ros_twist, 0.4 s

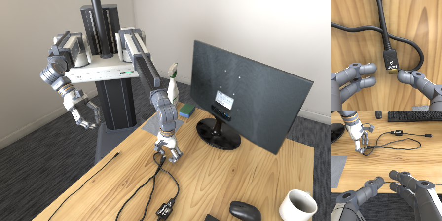R 637 -25 195, 47 52 -71, 74 -67 0, 9, tips 0 -13 146, 12 12 147, -12 12 147. L 716 256 9, 0 0 -100, -76 -65 0, 32, tips 0 25 129, 12 -24 130, -12 -24 130. Camera 1268 141 680, -79 16 -59, 20 98 -1

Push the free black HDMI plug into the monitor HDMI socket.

right_twist: {linear: {x: 0.000, y: 0.000, z: 0.000}, angular: {x: 0.00, y: 0.00, z: 0.00}}
right_gripper: {position: 0.009}
right_thumb: {thumb_x: 0.000, thumb_y: 0.000, thumb_z: 0.000}
right_index: {index_x: 0.000, index_y: 0.000, index_z: 0.000}
right_middle: {middle_x: 0.000, middle_y: 0.000, middle_z: 0.000}
left_twist: {linear: {x: 0.008, y: -0.039, z: 0.010}, angular: {x: 0.09, y: -0.07, z: 0.24}}
left_gripper: {position: 0.029}
left_thumb: {thumb_x: 0.000, thumb_y: -0.003, thumb_z: 0.000}
left_index: {index_x: 0.000, index_y: 0.001, index_z: 0.000}
left_middle: {middle_x: 0.000, middle_y: 0.004, middle_z: -0.001}
